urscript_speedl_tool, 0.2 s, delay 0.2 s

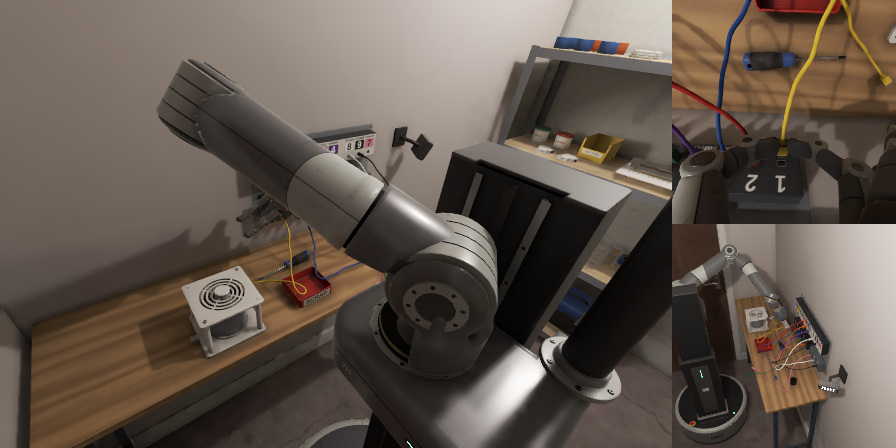R -139 573 887, -25 91 33, -80 -1 -60, 8, tips 0 -18 157, 30 126 155, 0 14 160, -30 126 156. Base. Camera 1562, 4 55 84, 100 -7 0

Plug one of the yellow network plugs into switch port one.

speedl(in_tool([-0.042, 0.002, 0.016, 0.00, 0.00, 0.00]), a=5)
rq_move(255)
set_thumb([0.000, 0.000, 0.000])
set_index([0.000, 0.000, 0.000])
set_middle([0.000, 0.000, 0.000])
set_ring([0.000, 0.000, 0.000])
set_base([0.000, 0.000, 0.00])
